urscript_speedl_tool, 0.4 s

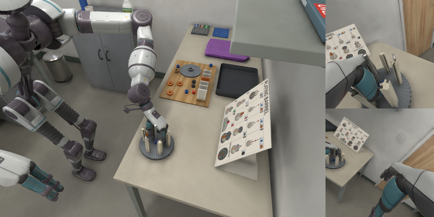R -361 504 193, 0 100 0, 96 0 -27, 119, tips 21 -14 152, 30 130 154, 6 130 155. L -42 798 528, -4 98 -22, -87 8 49, 15, tips 24 -33 152, 23 -81 155, 9 -56 78. Base. Camera 844, -1 73 68, 100 2 0

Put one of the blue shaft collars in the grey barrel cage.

speedl(in_tool([0.000, 0.000, 0.000, 0.00, 0.00, 0.00]), a=5) # right
rq_move(0) # right
set_thumb([0.000, 0.000, 0.000]) # right
set_index([0.000, 0.000, 0.000]) # right
set_middle([0.000, 0.000, 0.000]) # right
speedl(in_tool([0.036, -0.018, -0.190, 0.00, 0.00, 0.00]), a=5) # left
rq_move(223) # left
set_thumb([0.000, 0.000, 0.000]) # left
set_index([0.001, 0.002, 0.000]) # left
set_middle([0.000, 0.002, 0.007]) # left
set_base([0.000, 0.000, 0.000])
